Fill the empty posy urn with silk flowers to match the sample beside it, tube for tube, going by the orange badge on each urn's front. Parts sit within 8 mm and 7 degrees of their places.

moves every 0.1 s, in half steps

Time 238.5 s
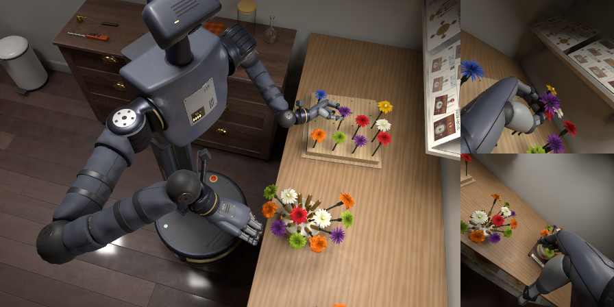C558 R495709324500600500598500480096t515488623i521606624m504606625r487607622l472604602e399686306 L605769461589509456455507411005t515465624i523444625m507445625r490459557l478459551e511750523

L524398466493524491500r500498499l500499499e543458533
L517414456495528491500e540464523
L505434440493530491500e533478510
L489452422493532491500e530492497
L474474408491534495500e524504487
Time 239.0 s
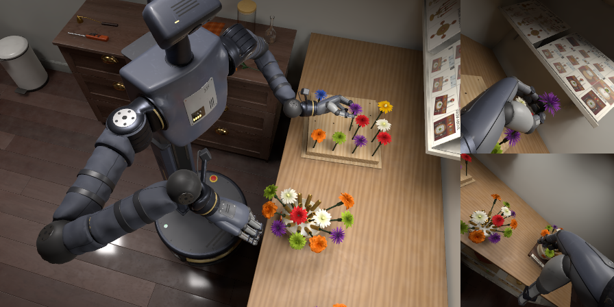C558 R495709324500600500598500480096t515488623i521606624m504606625r487607622l472604602e399686306 L606750444575499434434506425005t515464624i523444625m507445625r490457556l478458551e521743528

L463494399490536499500
L459512403487536505500
L458528411485534510500
L463536417482532518500
L473538422481528526500
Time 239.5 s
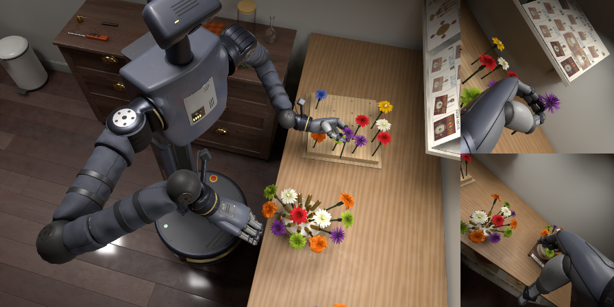C558 R495709324500600500598500480096t515488623i521606624m504606625r487607622l472604602e399686306 L595755418552494415415490449004t515464623i523444625m507445625r490457556l478458551e523749520

L482534426480522534500
L489532422481518540500
L489528418483518542500
L487528418483518540500
L484530426488516533500
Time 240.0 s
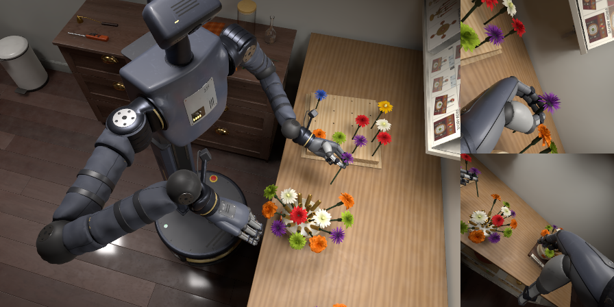C558 R495709324500600500598500480096t515488623i521606624m504606625r487607622l472604602e399686306 L591763397539494408418453468004t515464623i523445624m507446624r490457556l478458551e528755509

L479532437493514525500
L479530455496508516500
L481526474497504508500
L487516488
L494506497
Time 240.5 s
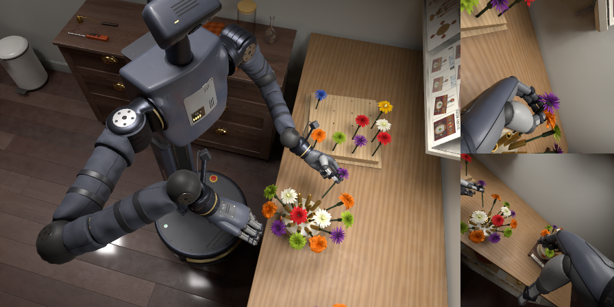C558 R495709324500600500598500480096t515488623i521606624m504606625r487607622l472604602e399686306 L587769388534495406422444474004t515464623i523445624m507446624r490457556l478458551e529759501

L500502500
hold
hold
L500502500502502500500
L500506498
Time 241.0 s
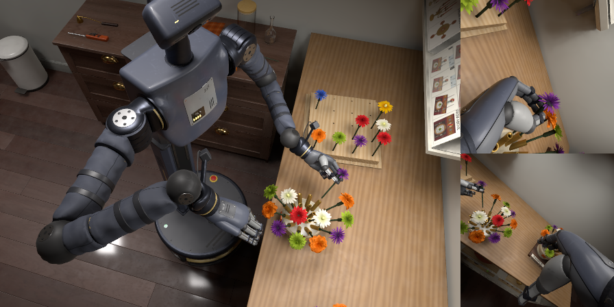C558 R495709324500600500598500480096t515488623i521606624m504606625r487607622l472604602e399686306 L587770388534496406421444474004t515464623i523445624m506446624r490457556l478458551e529759501

L500508496502502502500
L499508494502502502500
L496508496
L494508495
L493508495
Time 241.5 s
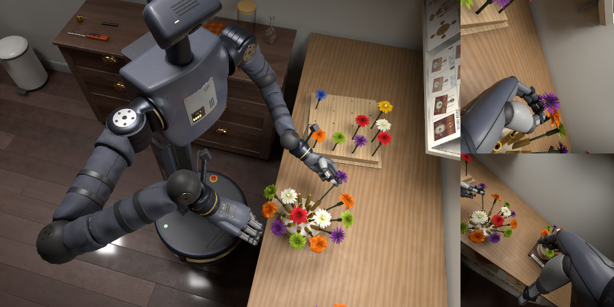C558 R495709324500600500598500480096t515488623i521606624m504606625r487607622l472604602e399686306 L586772386533497406422443475004t515464623i523445624m506446624r490457556l478458551e529759500

L493508495
L494510495
L494510495
L494510497
L492508497
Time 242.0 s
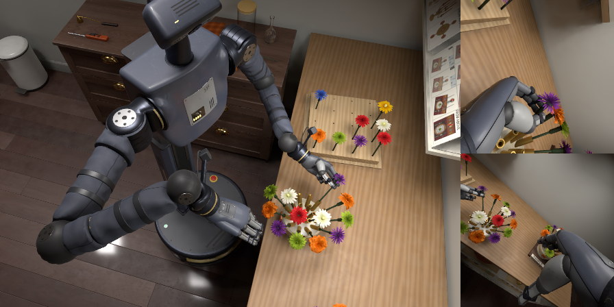C558 R495709324500600500598500480096t515488623i521606624m504606625r487607622l472604602e399686306 L584775385533497406422443475003t515464623i523445624m506446624r490457556l478458551e527760499

L493508495
L494510495
L494510495
L494510497
L494508497
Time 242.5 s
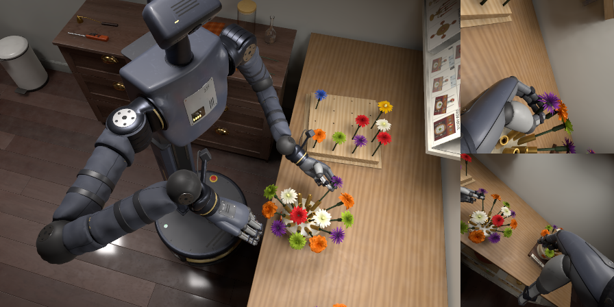C558 R495709324500600500598500480096t515488623i521606624m504606625r487607622l472604602e399686306 L583777384533497406422443475003t515464623i523445624m506446624r490457556l478458551e525762498

L494508497
L494508495
L496506498
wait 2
L500500500
Lt500494498i500502499
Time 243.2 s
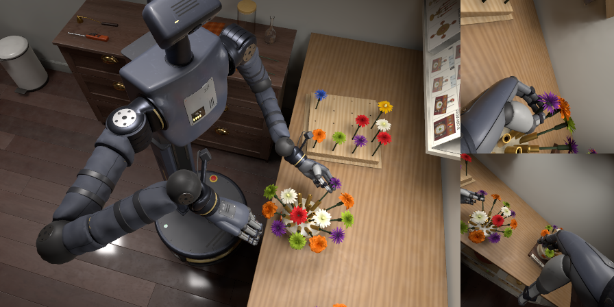C558 R495709324500600500598500480096t515488623i521606624m504606625r487607622l472604602e399686306 L582779383533497406422443475003t515464623i523445624m506446624r490457556l478458551e524762497

Lt500497500i500501500m500502500
Lt500501500i500499500m500499500
Lt500502500i500498500m500498500
Lt500503500i500497500m500497500
Lt500504500i500496500m500496500
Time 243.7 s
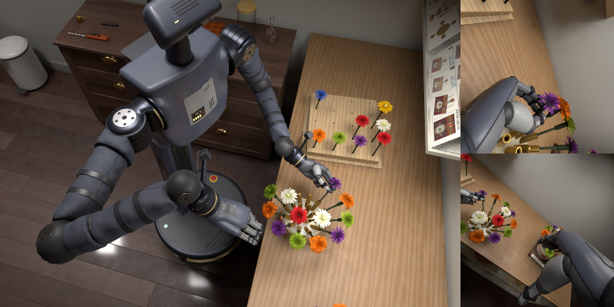C558 R495709324500600500598500480096t515488623i521606624m504606625r487607622l472604602e399686306 L582779383533497406422443475007t515466624i523443624m507444625r490457556l478458551e524762497

Lt500505500i500494500m500493500r500500503l500501503
Lt500503500m500493500r500501504
Li500496501r500502507l501502506
Lt500501501l501501503
Lt500503501i500496501m500497501r500499503
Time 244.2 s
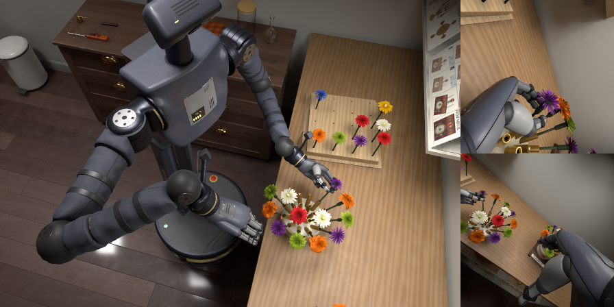C558 R495709324500600500598500480096t515488623i521606624m504606625r487607622l472604602e399686306 L582779383533497406422443475019t515470624i523436625m507436625r490459561l478460555e524762497

L495502507502500500500t500504500i500496500m500496500r500500502l500500502
L490506515r500500502
L484508532502502500500m500498500r500501503
L481508546504504500500r500501501l500500502
L478506552r500501501
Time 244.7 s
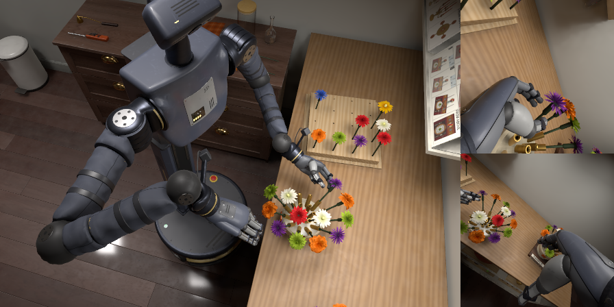C558 R495709324500600500598500480096t515488623i521606624m504606625r487607622l472604602e399686306 L579780390532499405421444474027t514474624i523432625m507432625r490459566l478460558e523760503

L482500550504500500500
L494486552505498494500
L508468553505494489500l501501500
L521446559508488483500
L535426564510484479500
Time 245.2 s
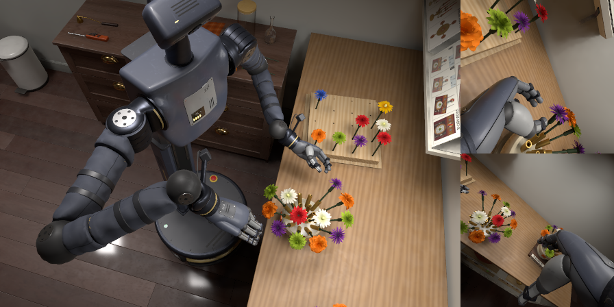C558 R495709324500600500598500480096t515488623i521606624m504606625r487607622l472604602e399686306 L579774404536502407419451468028t514474624i523432625m507432625r490460566l479461559e521753516

L546422574513482475500
L549430580515480476500
L553454587517478478500
L554480591517478478500
L553510599516478480500e494462538
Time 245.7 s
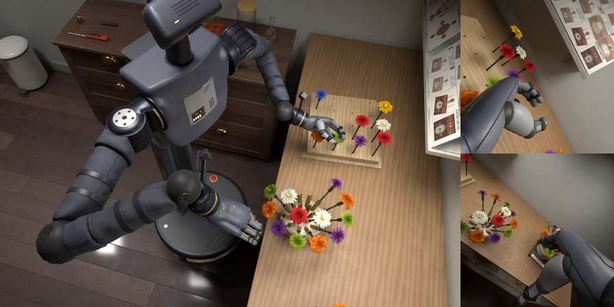C558 R495709324500600500598500480096t515488623i521606624m504606625r487607622l472604602e399686306 L591760424551506414418472450028t514474624i523432625m507432625r490460566l479461559e524741528

L552532607516476484500
L550550606515476488500
L547562604515476490500
L541568597515476492500
L538568589513478493500
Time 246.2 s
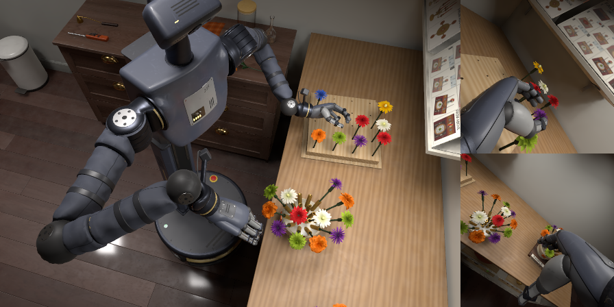C558 R495709324500600500598500480096t515488623i521606624m504606625r487607622l472604602e399686306 L606773455570510429429493430028t514474624i523432625m507432625r490460566l479461559e519737533

L536560573511482495500e497514492
L530550556510486497500
L522536539508490499500
L513524524504494500500
L505512511
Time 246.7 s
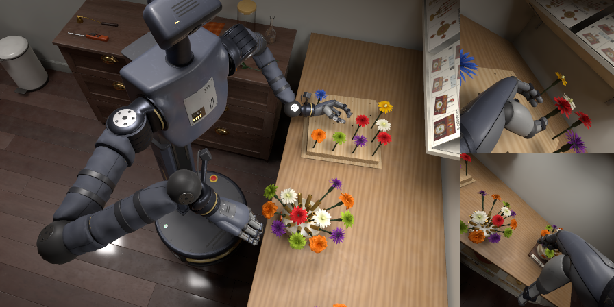C558 R495709324500600500598500480096t515488623i521606624m504606625r487607622l472604602e399686306 L613785469577513438437500422028t514474624i523432625m507432625r490460566l479461559e519740531

L500504504
hold
hold
L513500491
L524500485
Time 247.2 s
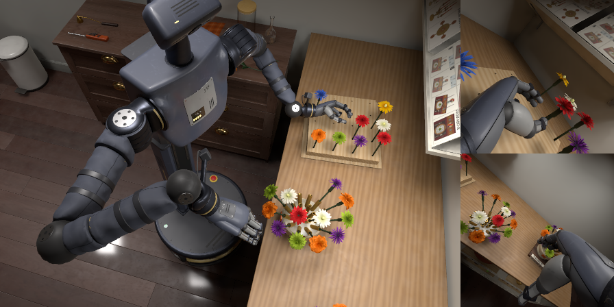C558 R495709324500600500598500480096t515488623i521606624m504606625r487607622l472604602e399686306 L615786468577514438438500422028t514474624i523432625m507432625r490460566l479461559e519741530

L535502476
L540502470
L540500470
L535500472
L524496481
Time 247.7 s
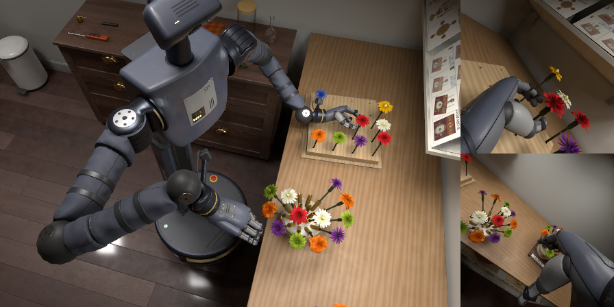C558 R495709324500600500598500480096t515488623i521606624m504606625r487607622l472604602e399686306 L625786461577514438438500422028t514474624i523432625m507432625r490460566l479461559e524746523

L515494490
L507494495
hold
L500500500500500498500
Lt501497500i500504500m500504500
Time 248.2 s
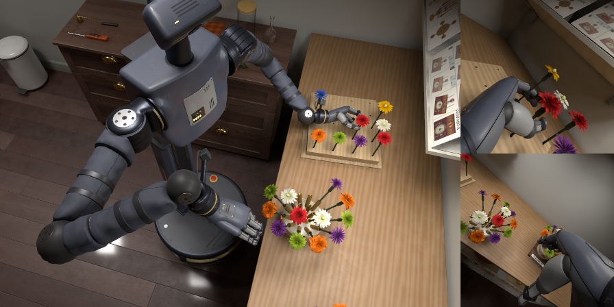C558 R495709324500600500598500480096t515488623i521606624m504606625r487607622l472604602e399686306 L626785460578513438438501422027t514474624i523432625m507432625r490460566l479461559e526747522

Lm500505500
Lt500497500i500504500m500505500
Lt500497501i500505500m500505500
Lm500505500
Lt500497500i500505500m500505500
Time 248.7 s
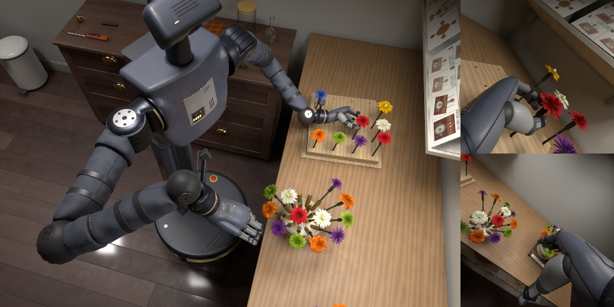C558 R495709324500600500598500480096t515488623i521606624m504606625r487607622l472604602e399686306 L626785460578513438438501422017t515471625i523438625m507439625r490460566l479461559e526747522

Lt500499500i500505500m500505500
Li500505500m500505500
Li500505500m500505500
Li500506500m500505500
Li500506500m500505500
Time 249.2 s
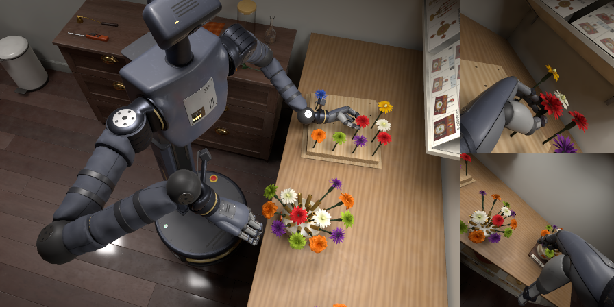C558 R495709324500600500598500480096t515488623i521606624m504606625r487607622l472604602e399686306 L626785460578513438438501422010t515471625i524446626m507446626r490460566l479461559e526747522

Lt500493499i500501499m499501499
Lt501488497i499501498m499502498r500499498l500499498
Lt501484496i499502498m499503497r500500497
Lt501487496i499505498m500505497l501500497
Li499507498m500507497r500500497l501500498
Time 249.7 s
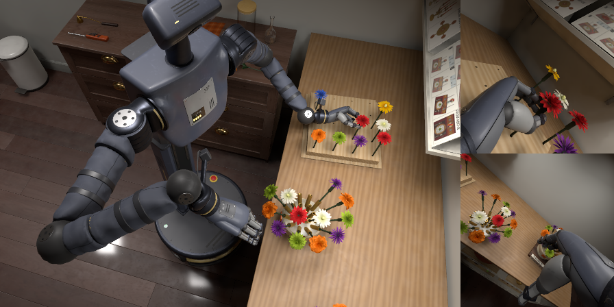C558 R495709324500600500598500480096t515488623i521606624m504606625r487607622l472604602e399686306 L626785460578513438438501422007t515467624i524445626m506446625r490460563l479461557e526747522

Lr500500497l501500498
Lr500500497l500500498
hold
L500498500t501488497r500500497l500500498
L500488500
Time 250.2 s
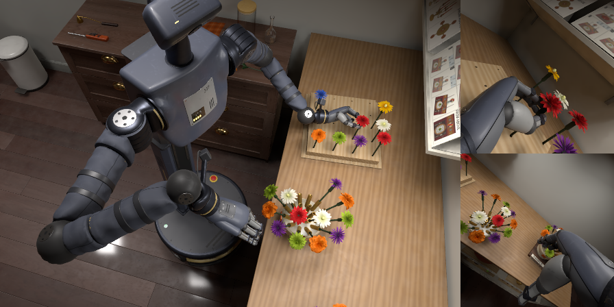C558 R495709324500600500598500480096t515488623i521606624m504606625r487607622l472604602e399686306 L626785460578513438438501422006t515467624i524446625m507447625r491460559l479461554e526747522

L500476502r499499497l500499498e507484513
L500458502e510474519
L500442502
L492424499502500498500r500499499l500499499
L479412492504500496500
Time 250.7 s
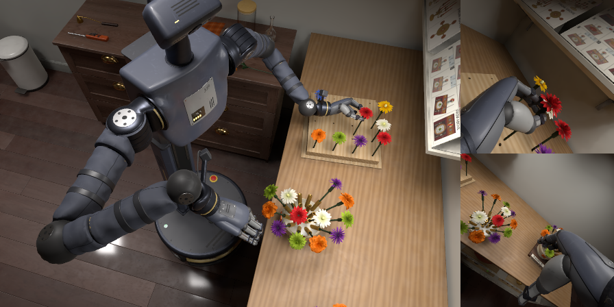C558 R495709324500600500598500480096t515488623i521606624m504606625r487607622l472604602e399686306 L625773460578513438438502422005t515467624i524446625m507447625r490459557l478459552e527740527

L458400477505498493500
L442396463507500489500r500498499l500499499e500476518
L434404444505502489500e504492504
L434416428503504488500e508516485
L440430411499506492500e510542463
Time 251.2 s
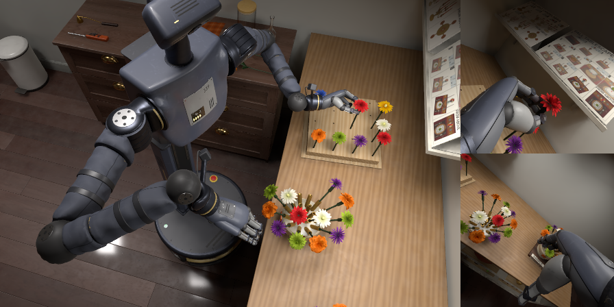C558 R495709324500600500598500480096t515488623i521606624m504606625r487607622l472604602e399686306 L609745446578510438437511423005t515466624i524447625m507447625r490457556l478458551e528737530

L443440397496508496500e513556443
L446448389494512497500e515564425
L449454385494514501500e514566413
L449458383493514505500e516566399
L449460381493514509500e515560389
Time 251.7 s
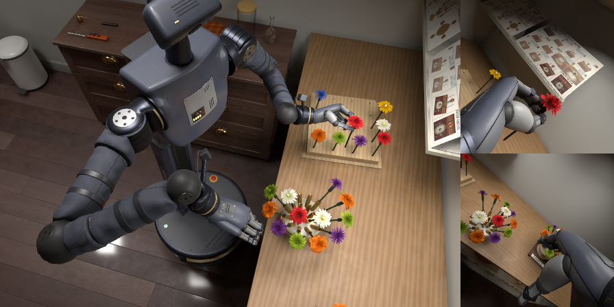C558 R495709324500600499598500480096t515488623i521606624m504606625r487607622l472604602e399686306 L595732416571508430430506429004t515466624i524447625m507447625r490457556l478458551e532754509

L449466381492516513500e512550381
L451472380494518515500e510540376
L457486380498520518500
L463502385500520520500
L470526394503518523500
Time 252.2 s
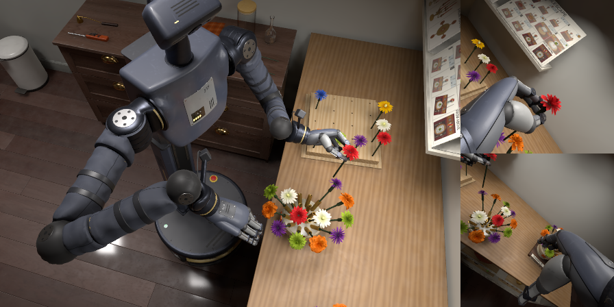C558 R495709324500600500598500480096t515488623i521606624m504606625r487607622l472604602e399686306 L583729384557516419420491441004t515466624i524447625m507447625r490457556l478458551e534764476

L477550403505518523500
L483574416508516521500
L488588430508514519500
L489586452506510515500
L489572473505508511500e492504501
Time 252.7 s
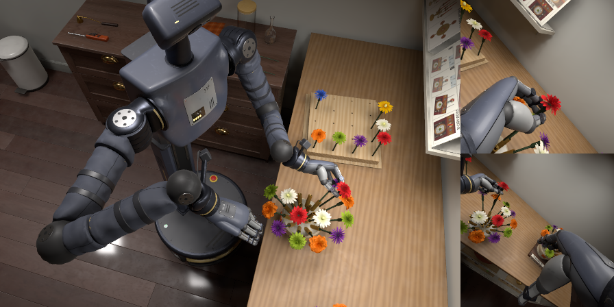C558 R495709324500600500598500480096t515488623i521606624m504606625r487607622l472604602e399686306 L578750365543530415415481450004t515466624i524447625m507447625r490457556l478458551e530766464

L489552487e495502507
L492532497
L496516502
hold
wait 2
L502502502
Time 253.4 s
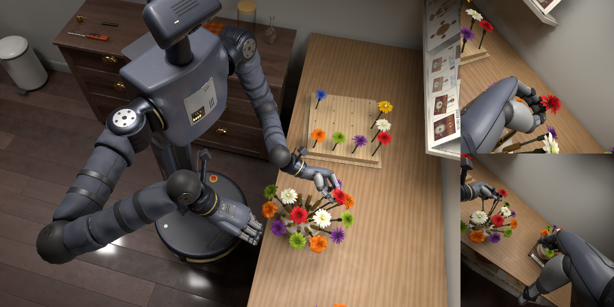C558 R495709324500600500598500480096t515488623i521606624m504606625r487607622l472604602e399686306 L577756363542531415415480451003t515466624i524447625m507448625r490457556l478458551e528766466

L502506502498498498500
L500510504494498495500
L498512504
L498510504
L498510502
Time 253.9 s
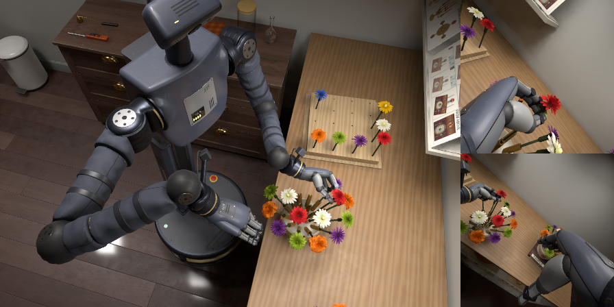C558 R495709324500600500598500480096t515488623i521606624m504606625r487607622l472604602e399686306 L577758364543528414415481451003t515466624i524447625m507448625r490457556l478458551e527767468

L496512500
L496512500
L496510502
L498510502
L498510502
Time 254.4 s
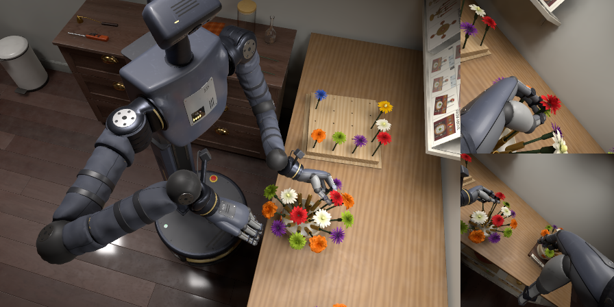C558 R495709324500600500598500480096t515488623i521606624m504606625r487607622l472604602e399686306 L576761364543528414415481451003t515466624i524447625m507448625r490457556l478458551e526767468

L496510500
L496512500
L496512502
L498512502
L498512502
